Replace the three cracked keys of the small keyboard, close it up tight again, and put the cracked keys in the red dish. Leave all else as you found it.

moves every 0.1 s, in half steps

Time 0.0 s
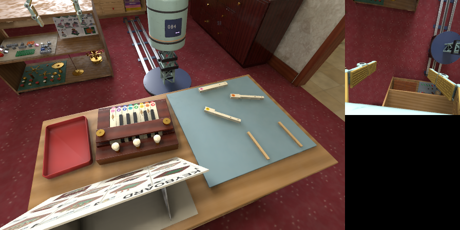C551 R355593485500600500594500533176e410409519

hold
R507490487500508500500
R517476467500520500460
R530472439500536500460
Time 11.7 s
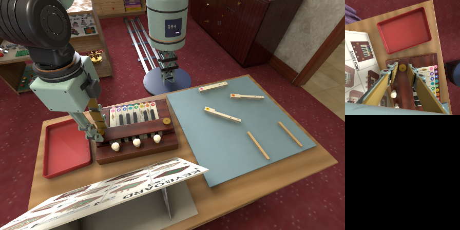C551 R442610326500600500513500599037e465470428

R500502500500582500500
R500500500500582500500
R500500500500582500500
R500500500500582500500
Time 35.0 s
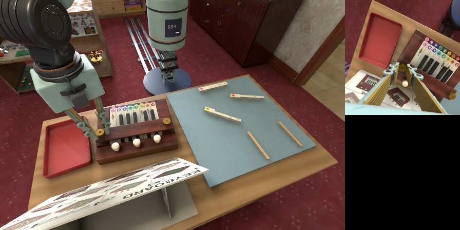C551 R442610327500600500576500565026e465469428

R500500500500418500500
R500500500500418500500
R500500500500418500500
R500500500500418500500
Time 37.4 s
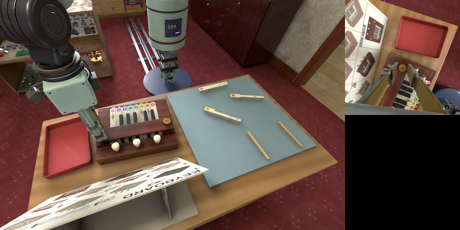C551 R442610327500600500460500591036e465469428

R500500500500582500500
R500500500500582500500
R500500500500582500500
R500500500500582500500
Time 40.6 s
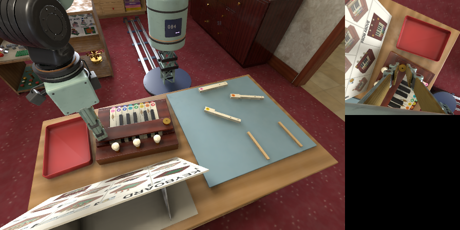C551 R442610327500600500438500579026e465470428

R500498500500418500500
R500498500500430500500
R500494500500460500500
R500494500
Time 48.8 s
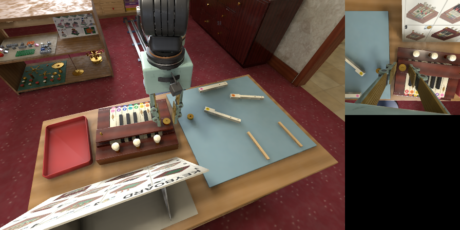C551 R499611340500600500402501479045e498453433

R500504500
hold
hold
hold
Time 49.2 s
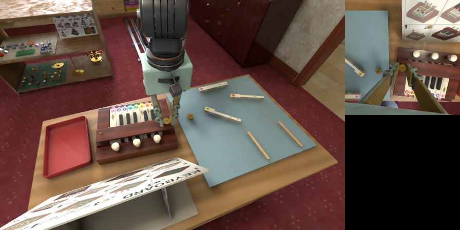C551 R499611340500600500402501479026e498453433

hold
hold
R500500500500466500500
R500500500500432500500
R500500500500418500500
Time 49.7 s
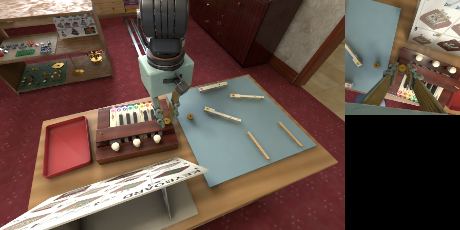C551 R499611340500600500414501450026e498453433

R500500500500420500500
R500500500500420500500
R500500500500418500500
R500500500500418500500
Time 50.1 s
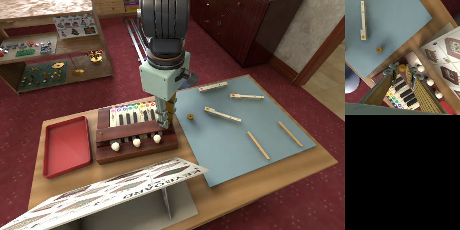C551 R499611340500600501458501409026e498454433

R500500500500418500500
R500500500500416500500
R500500500500416500500
R500500500500416500500
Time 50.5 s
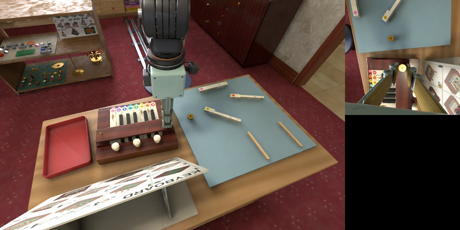C551 R499611340500600501519501402026e498454432

R500500500500416500500
R500500500500416500500
R500500500500416500500
R500500500500416500500
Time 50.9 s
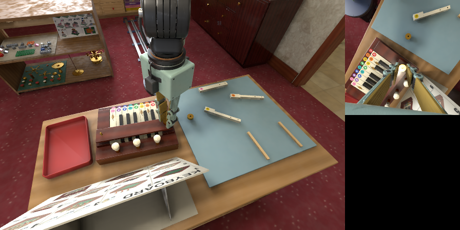C551 R499611340499600500573501432026e499453433

R500500500500416500500
R500500500500416500500
R500500500500418500500
R500500500500418500500
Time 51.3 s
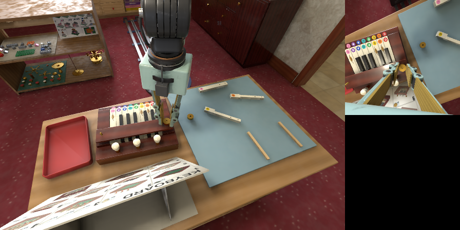C551 R499611340499600500599501487026e499453433

R500500500500416500500
R500500500500416500500
R500500500500418500500
R500500500500420500500
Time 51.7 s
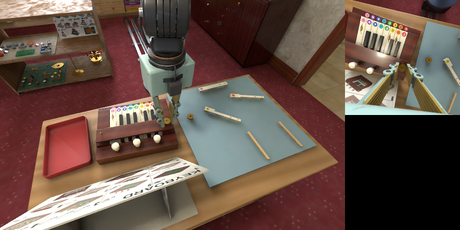C551 R499611340499600500588501547026e499453433

R500500500500420500500
R500500500500420500500
R500500500500420500500
R500500500502420500500
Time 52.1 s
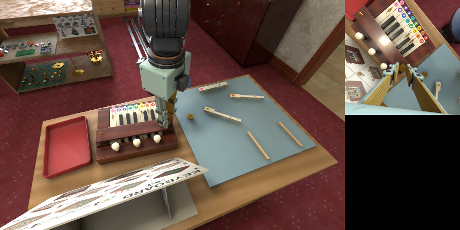C551 R499611340500600499546501589026e498453433

R500500500502420500500
R500500500500420500500
R500500500500420500500
R500500500500420500500
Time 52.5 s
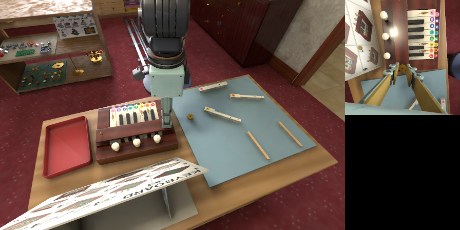C551 R499611340500600500488500599026e498453433

R500500500500418500500
R500500500500420500500
R500500500500420500500
R500500500500420500500
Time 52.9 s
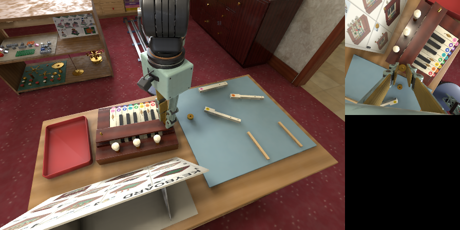C551 R499611340500600500433500575026e498453433

R500500500500418500500
R500500500500420500500
R500500500500420500500
R500500500500440500500
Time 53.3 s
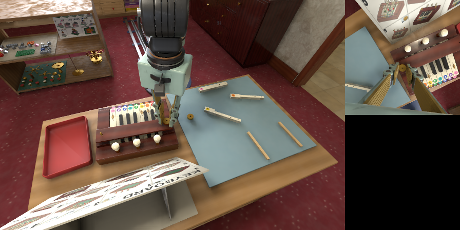C551 R499611340500600500403500525026e498453433

R500500500500472500500
hold
hold
R500500500500504500510
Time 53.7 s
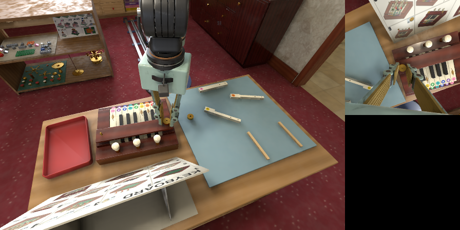C551 R499611340500600500402500519026e498453433

R500500500500512500500
R500500500500540500500
R500500500500568500500
R500500500500582500500
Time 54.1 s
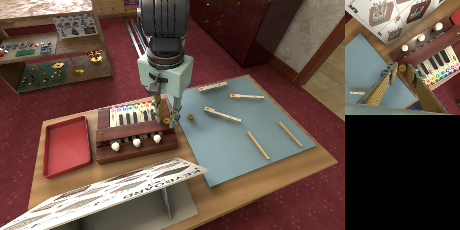C551 R499611340500600500415500552037e498453433

R500500500500584500500
R500500500500582500500
R500500500500582500500
R500500500500582500500
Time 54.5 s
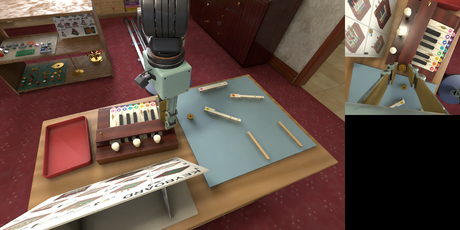C551 R499611340500600500461500592037e498453433

R500500500500582500500
R500500500500582500500
R500500498500582500500
R500500498500584500500
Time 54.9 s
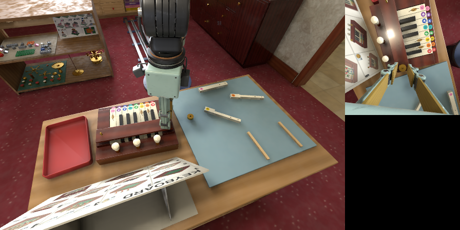C551 R499611340500600499521501598037e498453433

R500500500500582500500
R500500502500582500500
R500500500500582500500
R500500500500582500500
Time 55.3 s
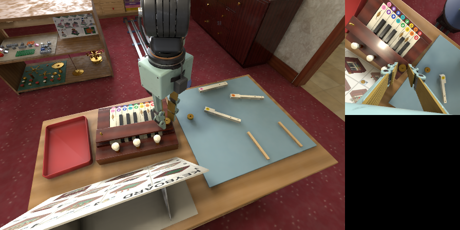C551 R499611340500600500574501567037e498453433

R500500500500582500500
R500500500500584500500
R500500500500582500500
R500500500500582500500
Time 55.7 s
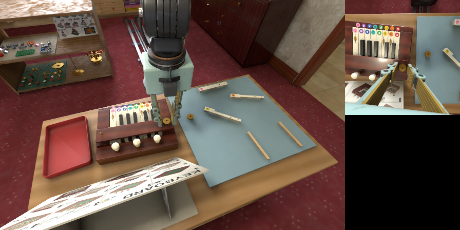C551 R499611340499600500599501512037e499453433

R500500500500582498500
R500500500500582498500
R500500500500582500500
R502500500500584500500
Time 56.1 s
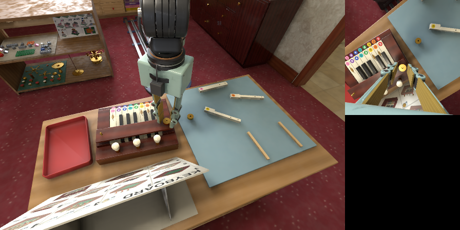C551 R499611340500600500588500452037e498453433

R500500500500582500500
R498500501500582500500
R500500500500582500500
R500500500500582500500
